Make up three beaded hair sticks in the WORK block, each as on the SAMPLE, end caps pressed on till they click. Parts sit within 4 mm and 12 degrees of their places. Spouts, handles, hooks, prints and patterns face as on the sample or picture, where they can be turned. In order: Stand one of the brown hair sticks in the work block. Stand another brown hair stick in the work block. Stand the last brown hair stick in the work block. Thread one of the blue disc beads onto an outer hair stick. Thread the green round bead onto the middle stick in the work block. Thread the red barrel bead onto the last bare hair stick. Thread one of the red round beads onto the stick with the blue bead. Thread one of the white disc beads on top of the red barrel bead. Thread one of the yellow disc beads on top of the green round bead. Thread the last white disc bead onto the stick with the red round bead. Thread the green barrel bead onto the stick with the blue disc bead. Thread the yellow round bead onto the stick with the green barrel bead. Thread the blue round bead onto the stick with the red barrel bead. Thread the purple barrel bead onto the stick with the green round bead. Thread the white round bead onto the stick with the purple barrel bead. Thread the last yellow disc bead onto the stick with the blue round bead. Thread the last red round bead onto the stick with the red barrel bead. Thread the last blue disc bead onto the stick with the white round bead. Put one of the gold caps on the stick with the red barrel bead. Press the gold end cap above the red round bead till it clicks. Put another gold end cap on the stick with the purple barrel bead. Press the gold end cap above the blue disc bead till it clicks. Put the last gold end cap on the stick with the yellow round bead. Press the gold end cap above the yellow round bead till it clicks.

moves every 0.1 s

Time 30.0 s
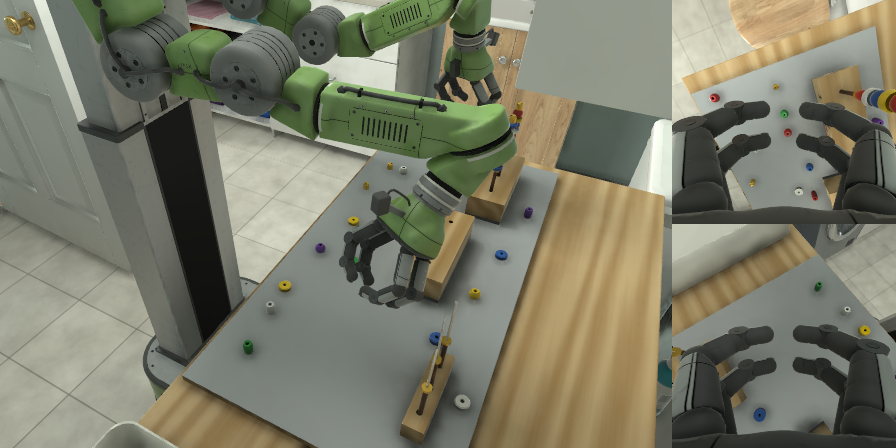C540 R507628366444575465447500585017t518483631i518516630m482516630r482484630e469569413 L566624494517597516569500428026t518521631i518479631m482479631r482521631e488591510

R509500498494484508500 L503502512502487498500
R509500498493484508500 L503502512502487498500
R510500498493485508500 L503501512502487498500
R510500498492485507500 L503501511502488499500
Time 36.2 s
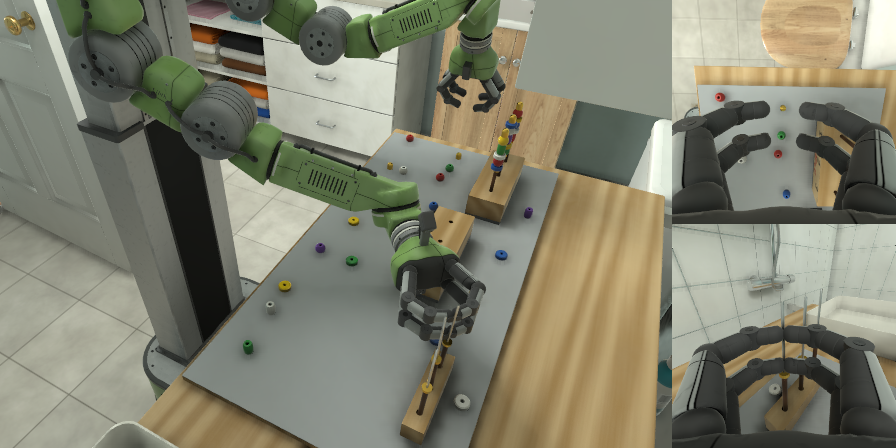C540 R534628351521505402402500478000t518493630i518507630m482506630r482493630e451595426 L569626502514596526589500454026t518521631i518479631m482479631r482521631e491591510

R499491500
R499482500
R499477503
R498477510500499500500
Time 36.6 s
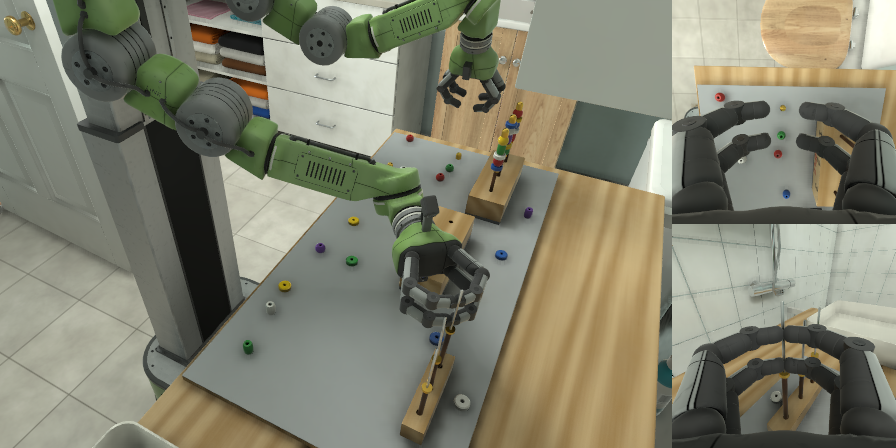C540 R535621352522505403402500478000t518493630i518507630m482506630r482493631e449594426 L569626502514596526589500454026t518521631i518479631m482479631r482521631e491591510

R498481524499497500500
R498485537499494499500
R499488545499492499500
R498488548498492499500
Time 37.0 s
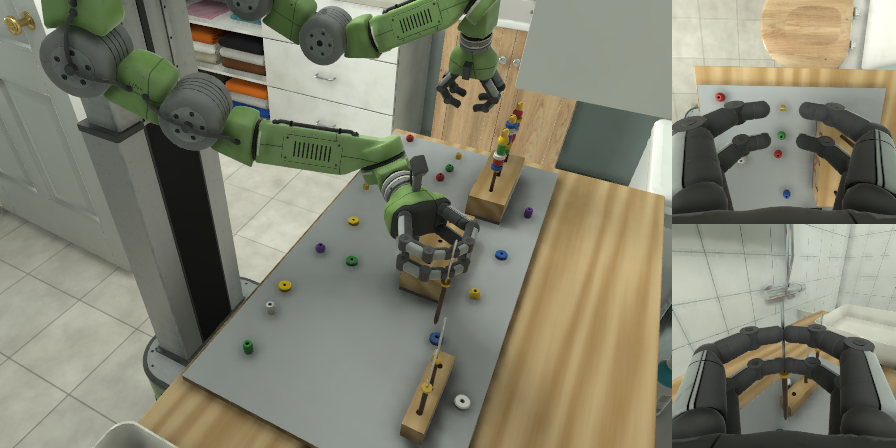C540 R534615368531504405405500469000t518493630i518507630m482506630r482493631e441594431 L569626502514596526589500454026t518521631i518479631m482479631r482521631e491591510

R498489549498492499500
R498490549498492499500
R499492548498492499500
R499495545498492499500
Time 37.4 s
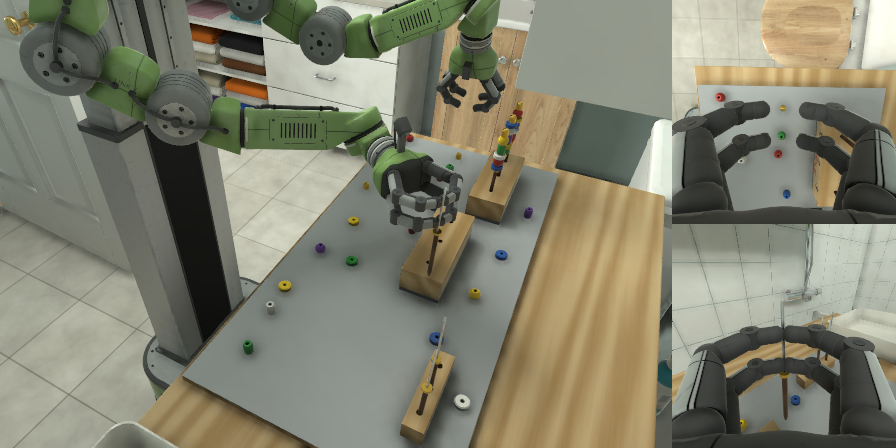C540 R534611390543501410410500457000t518493630i518507630m482506630r482493631e433594435 L569626502514596526589500454026t518521631i518479631m482479631r482521631e491591510

R499502535498493500500
R499507521499496500500
R499506509500498499500
R499502503
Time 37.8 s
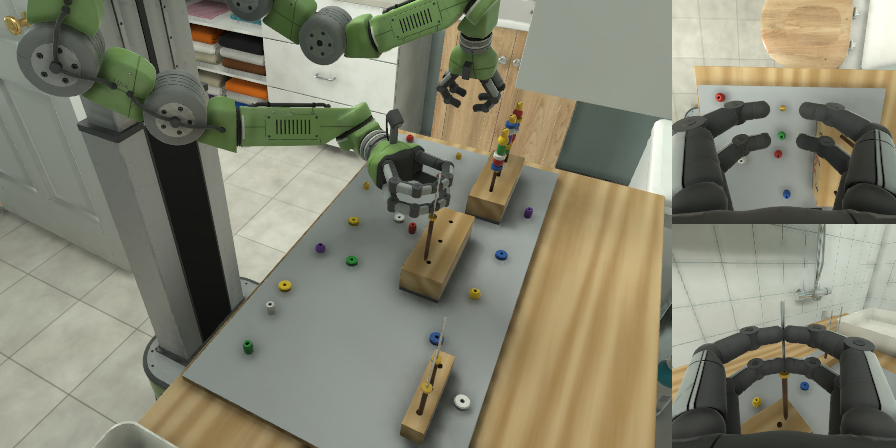C540 R534613398548500412412500452000t518493630i518507630m482506630r482493631e431595436 L569626502514596526589500454026t518521631i518479631m482479631r482521631e491591510

hold
hold
hold
R500500501
R502502503499500500500
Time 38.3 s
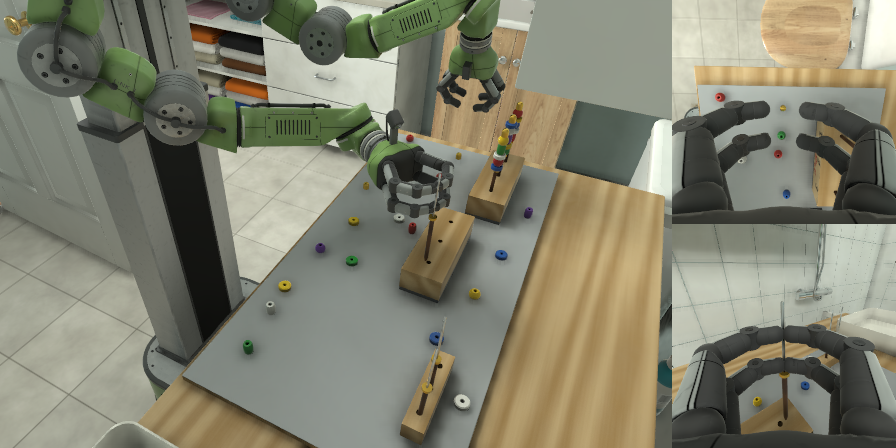C540 R535613398548500412412500452000t518493630i518507630m482506630r482493631e431595436 L569626502514596526589500454026t518521631i518479631m482479631r482521631e491591510

R503502503
R502502503
R501504502
R500504502
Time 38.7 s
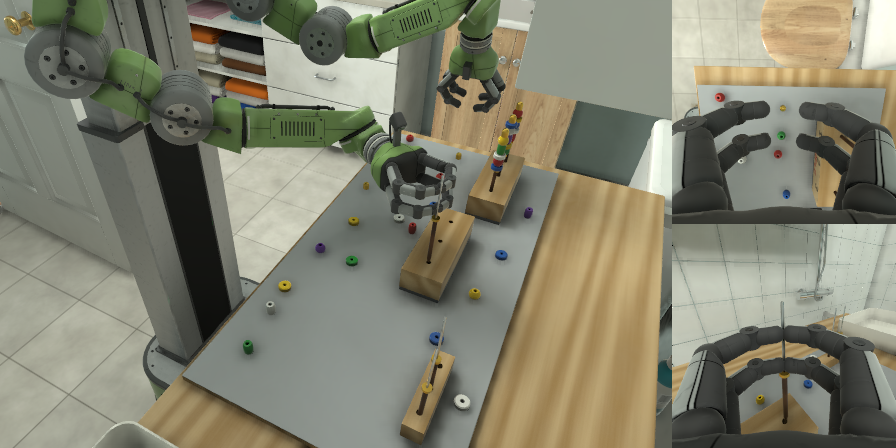C540 R536615399548499412412500452000t518493630i518507630m482506630r482493631e433595437 L569626502514596526589500454026t518521631i518479631m482479631r482521631e491591510

R499504501
R499505500
R499505500
R499505500
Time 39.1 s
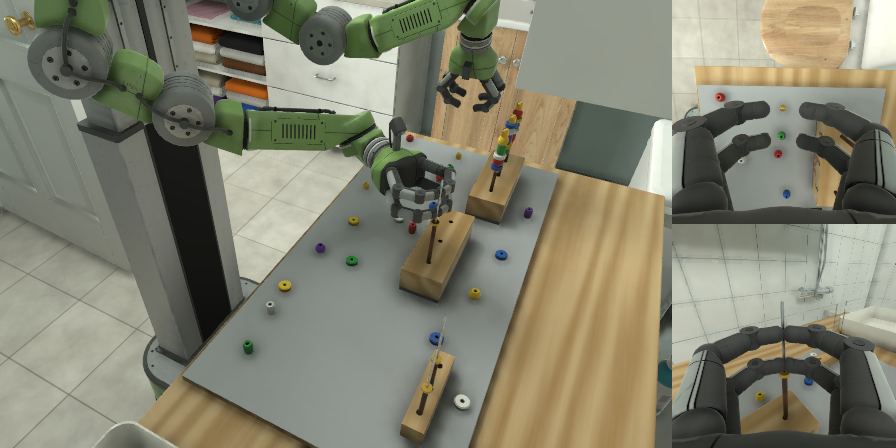C540 R536617400548499412412500452000t518493630i518507630m482506630r482493631e434596437 L569626502514596526589500454026t518521631i518479631m482479631r482521631e491591510

R499505500
R499505500i500492496m500491494r500509494
R499504500
R499505500
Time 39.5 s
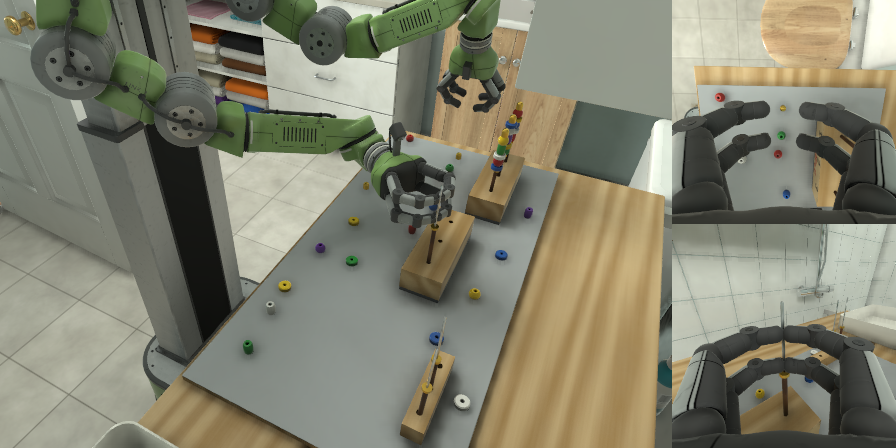C540 R536619400548499412412500452000t518493630i518507630m482506630r482493631e435596437 L569626502514596526589500454026t518521631i518479631m482479631r482521631e491591510

R499505500
R499505500
R499504500
R498505499
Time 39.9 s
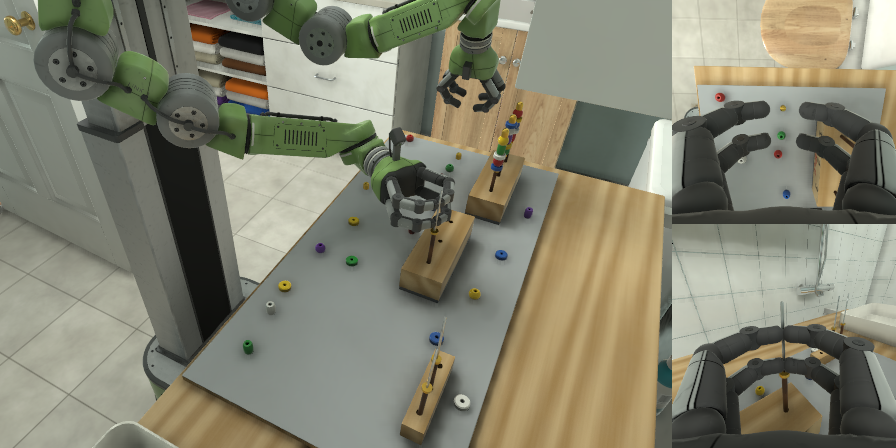C540 R536622400548499412412500452000t518493630i518507630m482506630r482493631e435597438 L569626502514596526589500454026t518521631i518479631m482479631r482521631e491591510

R498505499
R499505500
R499505500
R499505500
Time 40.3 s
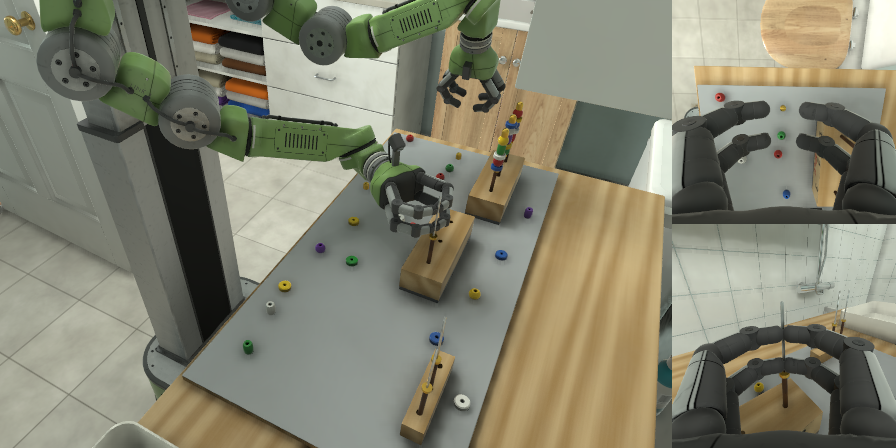C540 R536624399548499412412500452000t518493630i518507630m482506630r482493630e436598438 L569626502514596526589500454026t518521631i518479631m482479631r482521631e491591510

R499505500
R499504500t500503498i500494497m500493496r500507496
R499502500t500501499i500498499m500498499r500503499
Rt500499500i500501500m500501500r500499500
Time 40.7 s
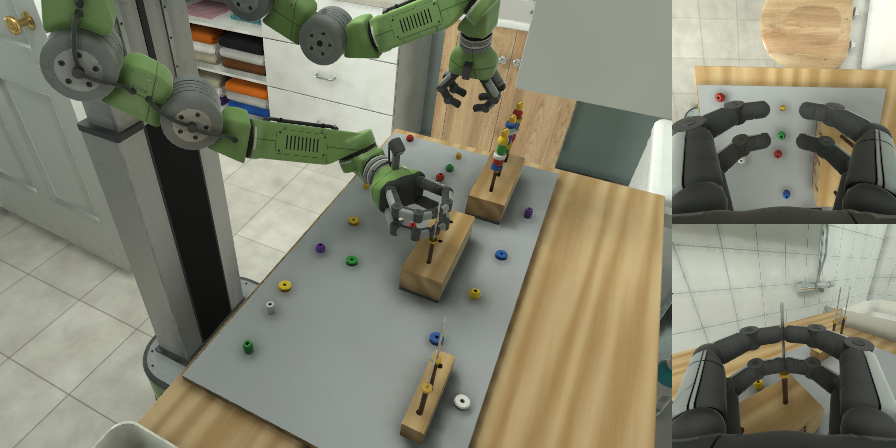C540 R536626400548499412412500452000t518493630i518507630m482507631r482493631e436598438 L569626502514596526589500454026t518521631i518479631m482479631r482521631e491591510

Rt500498500
Rt500498500i500503500m500502500r500497500
Rt500495500i500506500m500506500r500495500
Rt500495500i500507500m500507500r500494500
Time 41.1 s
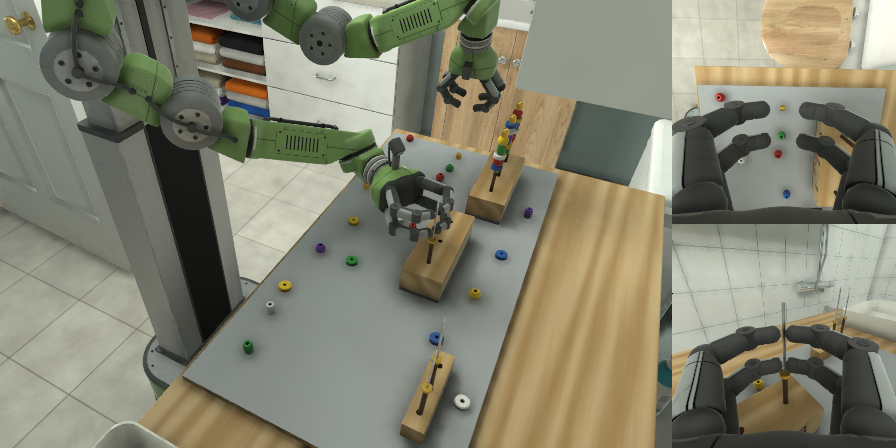C540 R536626400548499412412500452004t518490630i518510630m482509630r482490631e436598438 L569626502514596526589500454026t518521631i518479631m482479631r482521631e491591510

Ri500505500
hold
hold
hold
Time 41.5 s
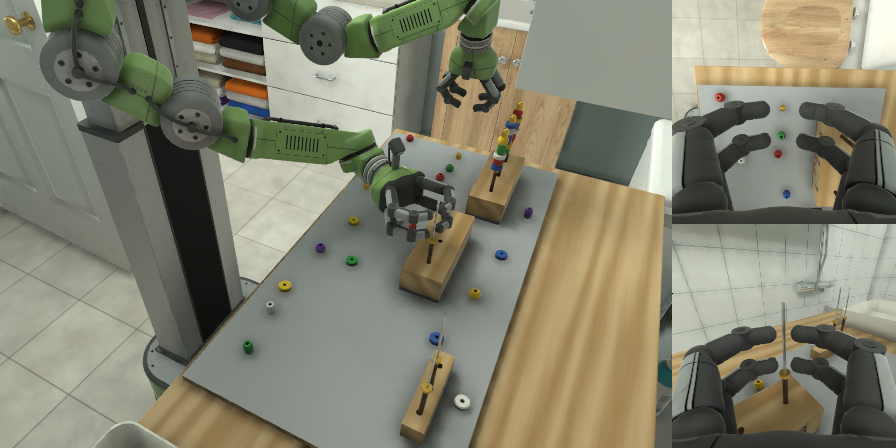C540 R536626400548499412412500452012t518486630i518514630m482514631r482486631e436598438 L569626502514596526589500454026t518521631i518479631m482479631r482521631e491591510

hold
hold
R492498508
R484497513t500498500i500502500m500502500r500498500
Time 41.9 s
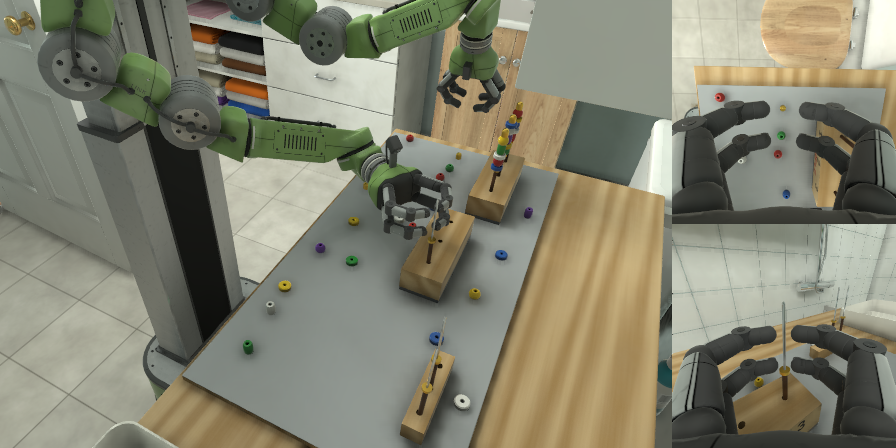C540 R535626401548499412412500452012t518486630i518514630m482514631r482486631e436598438 L569626502514596526589500454026t518521631i518479631m482479631r482521631e491591510

R470498501500503500500
R458500485500505500500i500501500
R456502471500506500500
R463502462499507499500
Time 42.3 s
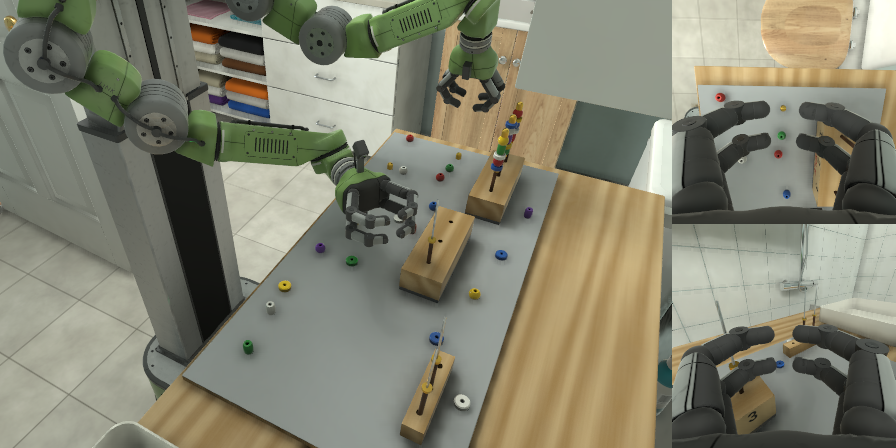C540 R518626394542500409409500458016t518484630i518516631m482516631r482484631e423598435 L568625502514596526589500454026t518521631i518479631m482479631r482521631e491591510

R478503455499508499500
R493503451500508500500
R508502450500508500500
R519502451500507500500
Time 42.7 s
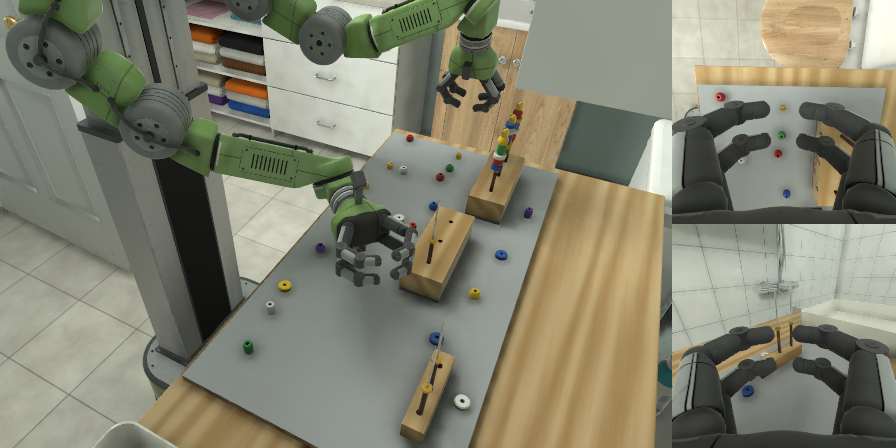C540 R517627372531499405405500469016t518484630i518516631m482516631r482484631e424599433 L569626502514596526589500454026t518521631i518479631m482479631r482521631e491591510

R524502452500507500500
R525501455501507500500
R521500464501505500500
R514500475501503500500
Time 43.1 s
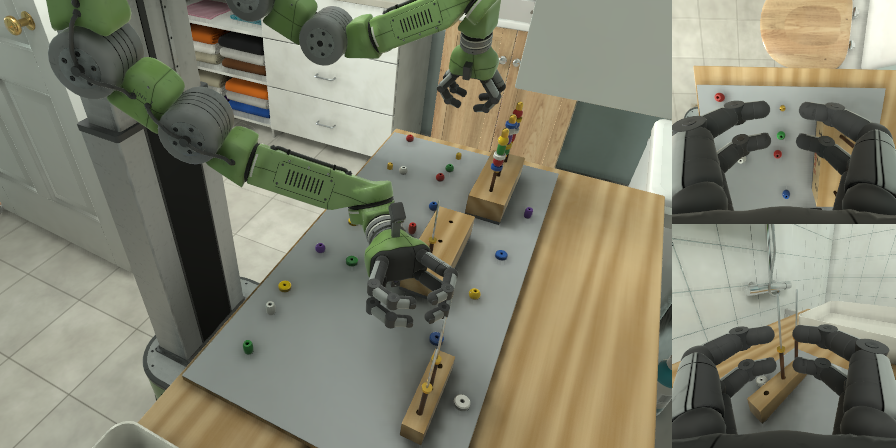C540 R526628355522499403403500478016t518484630i518516631m482516631r482484631e441599429 L569626502514596526589500454026t518521631i518479631m482479631r482521631e491591510

R506499487
hold
R499499500
R499499500500500500500
